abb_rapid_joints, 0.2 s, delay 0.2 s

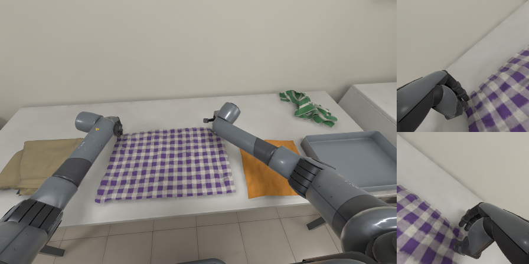R joints 40 28 -49 64 20 -51 53, 713 -178 842, 1 0 -100, 100 -9 1, 34, tips 17 22 124, 26 72 125, 6 72 124, -15 72 121. L joints 33 29 -24 62 28 -48 17, 719 310 852, 3 1 -100, -100 3 -3, 0, tips 16 -41 122, 24 -54 125, 6 -54 124, -13 -52 121. Torso joints 736. Base. Head -7 49. Camera 128 -9 1488, 66 -8 -75, -12 -99 0
T_ROB_R: MoveAbsJ [40.4,27.7,-48.9,64.3,19.7,-51.3,52.9], vmax, fine, tool0;
T_ROB_R: g_MoveTo 33.6;
T_ROB_R: Set_thumb [16.7,21.9,123.6];
T_ROB_R: Set_index [25.8,71.9,124.6];
T_ROB_R: Set_middle [5.6,72.2,124.4];
T_ROB_R: Set_ring [-14.9,72.4,121.0];
T_ROB_L: MoveAbsJ [33.3,29.1,-24.1,61.7,28.4,-47.8,16.5], vmax, fine, tool0;
T_ROB_L: g_MoveTo 0.0;
T_ROB_L: Set_thumb [15.7,-40.8,121.8];
T_ROB_L: Set_index [24.1,-54.4,124.8];
T_ROB_L: Set_middle [5.6,-53.5,124.2];
T_ROB_L: Set_ring [-13.0,-51.8,121.3];
Set_torso [735.6];
Set_base [0.0,0.0,0.0];
Set_head [-6.8,48.7];

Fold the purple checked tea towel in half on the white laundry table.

T_ROB_R: MoveAbsJ [40.2,27.2,-49.1,63.3,19.3,-50.4,53.1], vmax, fine, tool0;
T_ROB_R: g_MoveTo 51.7;
T_ROB_R: Set_thumb [16.7,13.0,123.5];
T_ROB_R: Set_index [27.0,80.9,124.6];
T_ROB_R: Set_middle [5.6,81.2,124.3];
T_ROB_R: Set_ring [-16.0,81.5,121.1];
T_ROB_L: Set_thumb [17.9,-60.3,114.3];
T_ROB_L: Set_index [23.0,-42.9,120.3];
T_ROB_L: Set_middle [5.6,-46.6,122.1];
T_ROB_L: Set_ring [-12.9,-51.8,121.3];
